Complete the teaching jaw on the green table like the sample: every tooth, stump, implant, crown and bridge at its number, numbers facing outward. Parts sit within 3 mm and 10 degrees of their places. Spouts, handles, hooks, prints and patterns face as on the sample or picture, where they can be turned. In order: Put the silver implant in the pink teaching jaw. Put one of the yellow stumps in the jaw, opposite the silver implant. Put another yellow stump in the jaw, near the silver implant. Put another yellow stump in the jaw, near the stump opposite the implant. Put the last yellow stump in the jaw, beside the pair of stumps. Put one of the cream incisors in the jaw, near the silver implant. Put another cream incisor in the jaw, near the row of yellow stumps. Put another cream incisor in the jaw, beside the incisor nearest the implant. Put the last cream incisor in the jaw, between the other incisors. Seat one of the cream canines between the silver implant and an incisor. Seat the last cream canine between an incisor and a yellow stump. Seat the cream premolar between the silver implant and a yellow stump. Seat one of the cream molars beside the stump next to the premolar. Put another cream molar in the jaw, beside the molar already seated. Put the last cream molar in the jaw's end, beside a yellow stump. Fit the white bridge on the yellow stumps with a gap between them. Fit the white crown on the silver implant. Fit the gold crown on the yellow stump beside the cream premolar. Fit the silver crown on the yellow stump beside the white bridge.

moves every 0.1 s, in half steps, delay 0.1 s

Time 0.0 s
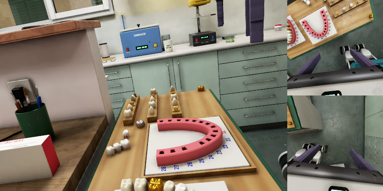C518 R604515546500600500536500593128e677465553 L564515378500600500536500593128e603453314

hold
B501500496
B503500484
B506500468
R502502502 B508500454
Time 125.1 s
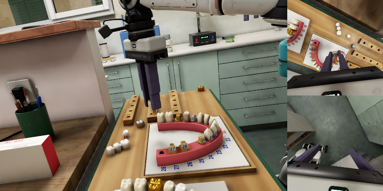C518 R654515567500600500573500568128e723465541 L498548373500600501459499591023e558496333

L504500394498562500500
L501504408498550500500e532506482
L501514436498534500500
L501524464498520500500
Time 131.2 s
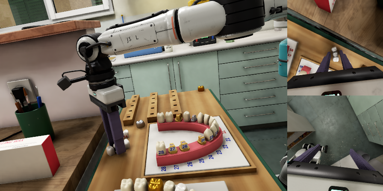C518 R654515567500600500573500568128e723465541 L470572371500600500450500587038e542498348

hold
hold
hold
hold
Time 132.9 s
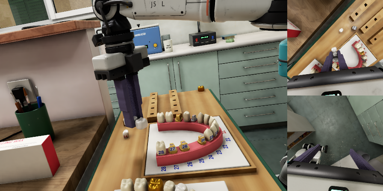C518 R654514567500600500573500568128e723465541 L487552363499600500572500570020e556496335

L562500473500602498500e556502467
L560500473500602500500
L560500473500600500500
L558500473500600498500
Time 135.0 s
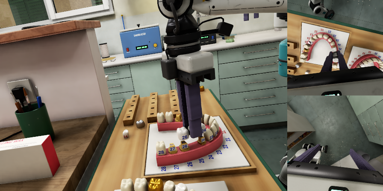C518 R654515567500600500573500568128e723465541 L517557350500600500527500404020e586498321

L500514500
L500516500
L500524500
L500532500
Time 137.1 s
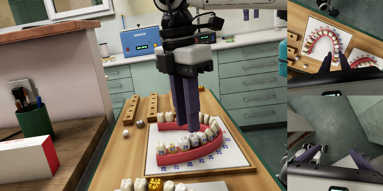C518 R654515567500600500573500568128e723465541 L514553352500600500549500413030e582497322

L447500547500404500500
L441500551500402500500
L439500553500402500500
L439500555500402500500
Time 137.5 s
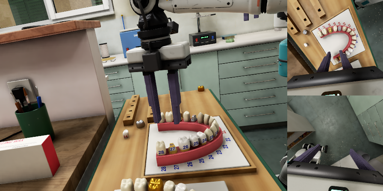C518 R654515567500600500573500568128e723465541 L503552362500600500594500466037e569496327

L439500555500400502500e431508541
L437500555500400502500
L437500555500402500500
L441502553500402500500
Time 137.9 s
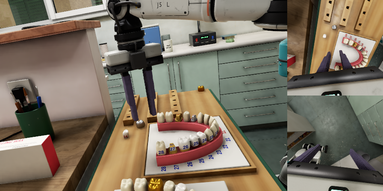C518 R654515567500600500573500568128e723465541 L489552374500600500592500540037e553496337

L445506549500404502500
L455522539500408502500
L466540529500418500500
L478552520500442500500
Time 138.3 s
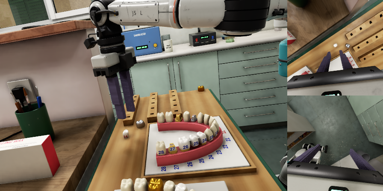C518 R654515567500600500573500568128e723465541 L478555385500600500541500591037e542497348

L490554510500466502500
L496536504500484502500
L498516500
hold
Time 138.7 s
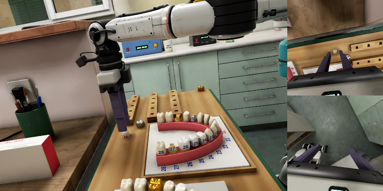C518 R654515567500600500573500568128e723465541 L475565388500600500512500599037e540498351

L500500500500500500500
L500500500
L500500500
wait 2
L500508500500498500500
L500518500500496500500
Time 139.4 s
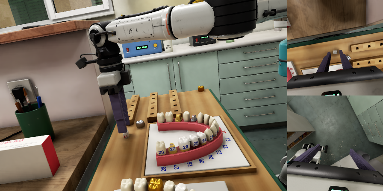C518 R654515567500600500573500568128e723465541 L475566388500600500511500599037e540498351

L500526500
L500528500
L500520500
L502510500500500500472
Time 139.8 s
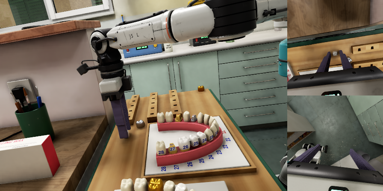C518 R654515567500600500573500568128e723465541 L474571388500600500509500600037e540499351

L500504500
L500502500
hold
hold
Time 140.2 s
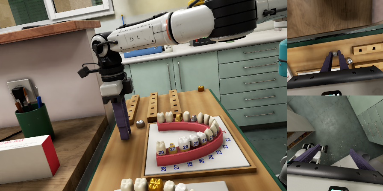C518 R654515567500600500573500568128e723465541 L474572388500600500509500600021e539499351

hold
L500498500
L500490500500502500500
L502474500500508500500
L506448500500526500500
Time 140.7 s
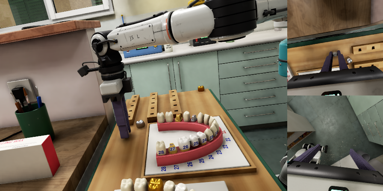C518 R654515567500600500573500568128e723465541 L475570388500600500511500599021e540499351

L510428498500546500500
L518426496500568500500
L526436496500586500500
L536462495500596500500
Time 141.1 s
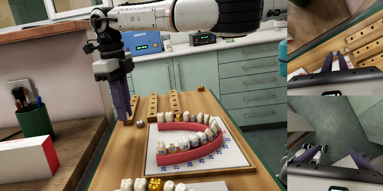C518 R654515567500600500573500568128e723465541 L478556388500600500551500586021e541497349

L544486493500598500500
L552498491498598498500
L556500491500598498500e533502464
L560502491500596498500e537504463
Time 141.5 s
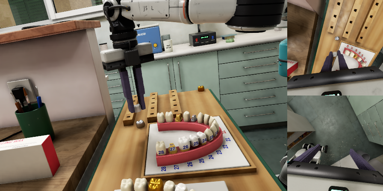C518 R654515567500600500573500568128e723465541 L488552386500600500596501529021e547496343

L560500489500596500500e539500467
L560500489500598500500e541500467
L560502491500598498500
L560500491500598498500
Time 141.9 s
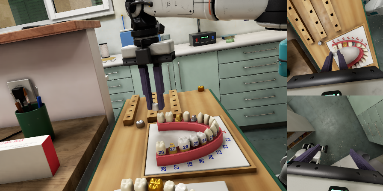C518 R654515567500600500573500568128e723465541 L501552384499600500590501456021e556496335

L560500489500598498500
L558500491500598498500e540506475
L554500493500598498500
L548500493500598500500
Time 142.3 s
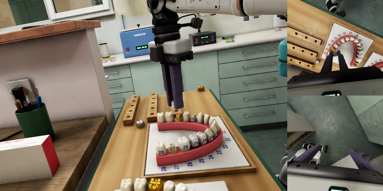C518 R654515567500600500573500568128e723465541 L515552382500600500535500406021e565496329

L540500493500596500500
L530500494500590498500e522506488
L520500496500580498500e512508494
L512506498500558500500e508504496
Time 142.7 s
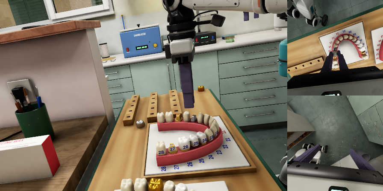C518 R654515567500600500573500568128e723465541 L523552380500600500466500406021e572497325

L508512500500536500500e506502496
L502514500500516500500e502500498
L500512498500504500500e502500498
Le502502500
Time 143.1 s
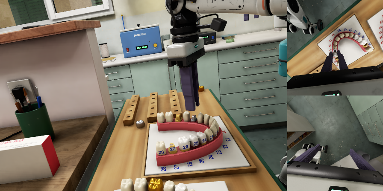C518 R654515567500600500573500568128e723465541 L524555380500600500445500417021e574498325

L500502500
hold
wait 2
L500506500
L500512500500502500500
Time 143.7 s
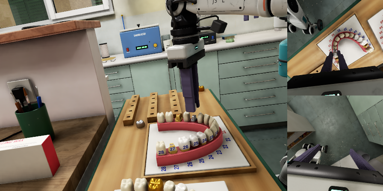C518 R654515567500600500573500568128e723465541 L524555380500600500445500417021e574498325

L500514500
L500514500
L500514500
L500516500
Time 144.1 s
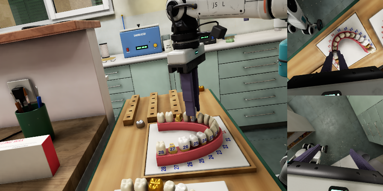C518 R654515567500600500573500568128e723465541 L524559380500600500444500417021e574498324

L500524500
L500530500
L500522500
L500514500
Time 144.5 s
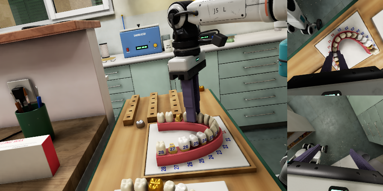C518 R655515567500600500573500568128e723465541 L524563380499600500444500417021e575497324

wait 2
L500508500
L500502500500500498510
L500500500500500498509
hold
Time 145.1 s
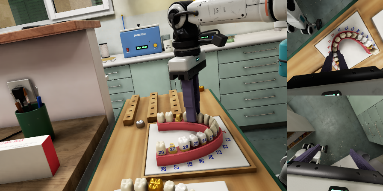C518 R654515567500600500573500568128e723465541 L524563380500600500444500417021e575497324

hold
hold
hold
L500498500
L500486500
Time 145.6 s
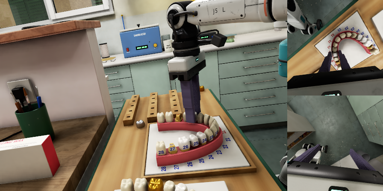C518 R654515567500600500573500568128e723465541 L524563380500600500444500417030e574497324

L500472502500498500500
L504458512500494500500e490506504
L508452528500486500513e476506508
L517468558500468500500e460502515
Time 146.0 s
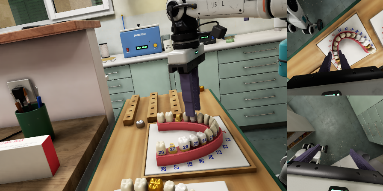C518 R654515567500600500573500568128e723465541 L524557381500600500446500416030e574498325

L527488586500450500500
L532498606500436500500
L536500615500426500500
L536500617500420498500
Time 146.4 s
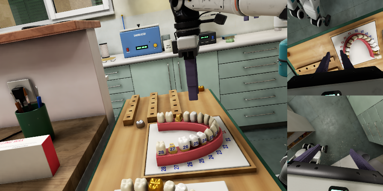C518 R654515567500600500573500568128e723465541 L530552398499600500478500402043e561497331

L536500619502418498500
L538502621502416500500
L538500621502414500500
Re500500500 L538500623502414500500e428498627
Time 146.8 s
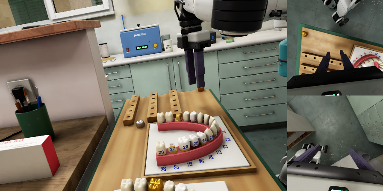C518 R654515567500600500573500568128e723465541 L538552425500600499538500408043e540497351

L538504623502414500500e442494635
L534516619502422500500
L532534608502432500500
L527550582502450500500
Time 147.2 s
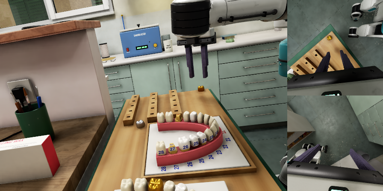C518 R654515567500600500573500568128e723465541 L546554451500600500585500448043e526497380

L517558554502470498500
L508544526502486498500
L502524508
hold
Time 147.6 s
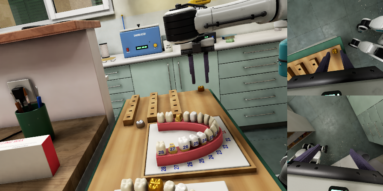C518 R654515567500600500573500568128e723465541 L551565464500600499596499472043e525501394

hold
hold
hold
hold
L500510500500496500500
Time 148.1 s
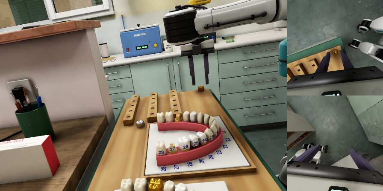C518 R654515567500600500573500568128e723465541 L551566465500600500596500472043e525502394

L500520498500494500500
L500526498
L500526500500498500500
L500520500
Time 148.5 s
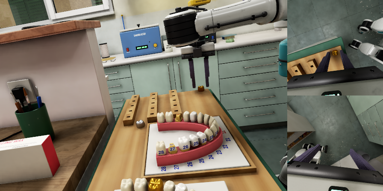C518 R654515567500600500573500568128e723465541 L551569464500600500597500474043e525503394

L498512500500500502471
hold
L500500500500500500500
hold
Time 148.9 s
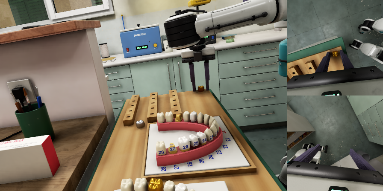C518 R654515567500600500573500568128e723465541 L551572464500600500597500475043e525505394

L500500502
hold
L500498500
L500490496
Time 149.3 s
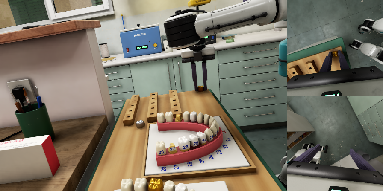C518 R654515567500600500573500568128e723465541 L551572465500600500597500475026e525505394

L498476492500498500500
L488450474500490500500e500470472
L477428452500480500500
L467426424500466500500
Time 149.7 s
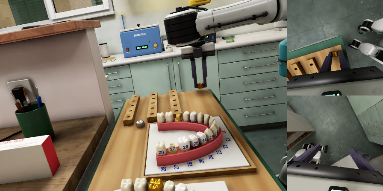C518 R654515567500600500573500568128e723465541 L549566462500600500598500478025e525501391

L457436403498454498500
L452460393498444498500
L450484389498436500500
L450498389498432500500
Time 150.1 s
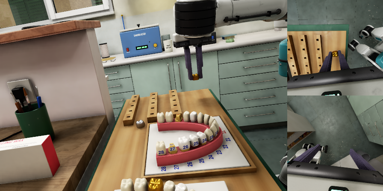C518 R654515567500600500573500568128e723465541 L540553442500600501599500511025e530497368

L450500389498432500500
L450500389498432500500
L450500391498432500500
L452500391498434500500
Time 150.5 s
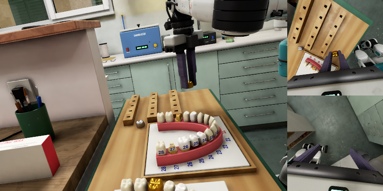C518 R654515567500600500573500568128e723465541 L529552418500600501580499560025e545497345

L452500391498438502500e567504445
L453500399498448502500e557506457
L459502411498460500500e544504469
L471506438498474500500e528498482
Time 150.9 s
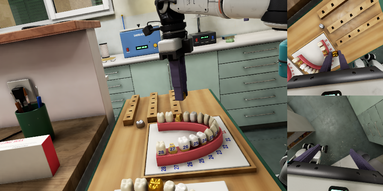C518 R654515567500600500573500568128e723465541 L519552394500600500544500590025e559497332

L483512464498486502500e518500488
L492514486
L498512496500500500500
L500506500
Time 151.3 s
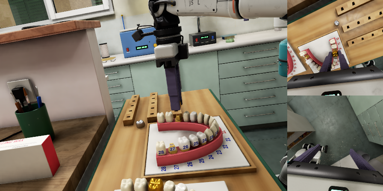C518 R654515567500600500573500568128e723465541 L514554384500600500532500595025e564497329

hold
hold
L500500502
hold
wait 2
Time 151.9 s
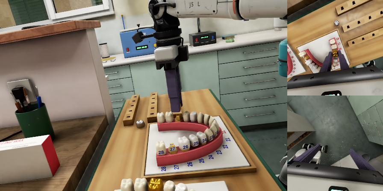C518 R654515567500600500573500568128e723465541 L514555385500600500532500595025e564497329

L502506500
L502512500
L502514500
L500514500
L500514500
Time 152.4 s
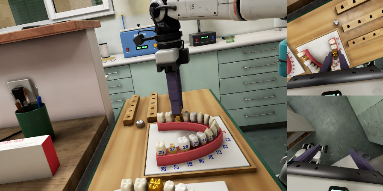C518 R654515567500600500573500568128e723465541 L514557385500600500532500595025e564497329

L500516500
L500524500
L500530500
L500524500
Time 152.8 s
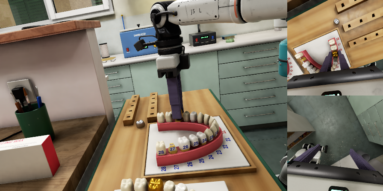C518 R654515567500600500573500568128e723465541 L514561385500600500532500595025e565496329

hold
hold
hold
L500506500
L500502500500500498510
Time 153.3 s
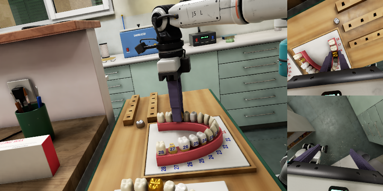C518 R655515567500600500573500568128e723465541 L514563385499600500532500595025e565496329

L500500500500500498509
L500500500500500500500
hold
L500498500
